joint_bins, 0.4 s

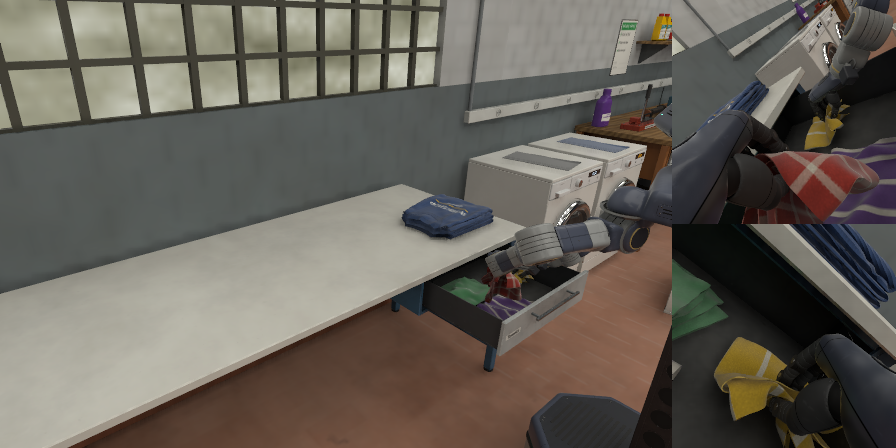R joints 41 54 -123 92 -15 -62 103, 510 -105 670, 33 0 -94, 94 0 33, 2, tips 16 38 124, 21 56 125, 4 54 125, -13 50 122, -28 51 109. L joints 73 90 -129 105 10 23 55, 422 170 808, 22 -38 -90, -45 78 -44, 0, tips 16 -43 122, 21 -59 126, 4 -58 124, -12 -54 122, -28 -55 109. Torso joints 491. Base. Camera -324 1504 1611, 72 -57 -40, -62 -79 0

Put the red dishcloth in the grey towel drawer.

121 125 135 110 126 140 130 0 128 128 128 128 128 128 128 128 128 128 128 128 128 128 128 128 128 128 128 128 128 128 0 128 128 128 128 128 128 128 128 128 128 128 128 128 128 128 128 128 128 128
